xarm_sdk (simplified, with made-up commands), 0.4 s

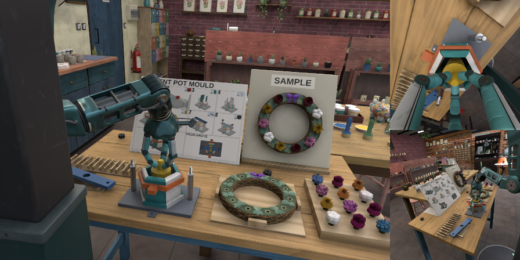R 298 -142 126, 2 2 -100, -100 7 -2, 15, tips 0 -16 152, 13 8 152, -14 8 153. Base. Camera -412 -325 520, 92 11 -37, 14 -99 4
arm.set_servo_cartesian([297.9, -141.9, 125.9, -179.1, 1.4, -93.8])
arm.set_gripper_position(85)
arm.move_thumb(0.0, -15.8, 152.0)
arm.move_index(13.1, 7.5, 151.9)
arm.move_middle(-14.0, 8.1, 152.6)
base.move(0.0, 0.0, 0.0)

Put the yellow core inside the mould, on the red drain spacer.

arm.set_servo_cartesian([297.7, -141.9, 119.8, -179.1, 1.3, -93.8])
arm.set_gripper_position(3)
arm.move_thumb(0.0, -3.2, 145.6)
arm.move_index(-1.8, -1.4, 142.6)
arm.move_middle(2.0, -3.9, 142.6)
base.move(-0.1, 0.0, 0.0)
